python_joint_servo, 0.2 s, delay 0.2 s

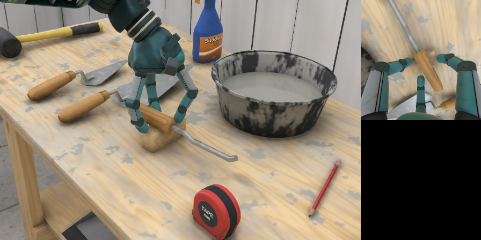R joints -1 45 30 -47 -55 -110, 639 -74 55, 1 -14 -99, -65 75 -11, 56, tips 0 -30 152, 41 24 152, -28 16 151. Torso joints 777. Camera 187 -668 488, 55 66 -51, 78 -63 2
arm.servo_j([-0.024, 0.787, 0.528, -0.823, -0.962, -1.920])
arm.gripper.move(0.056)
arm.move_thumb(0.000, -0.030, 0.152)
arm.move_index(0.041, 0.024, 0.152)
arm.move_middle(-0.028, 0.016, 0.151)
torso.move(0.777)

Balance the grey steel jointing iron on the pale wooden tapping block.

arm.servo_j([-0.024, 0.785, 0.532, -0.823, -0.964, -1.922])
arm.gripper.move(0.062)
arm.move_thumb(0.000, -0.035, 0.152)
arm.move_index(0.039, 0.022, 0.152)
arm.move_middle(-0.033, 0.019, 0.152)
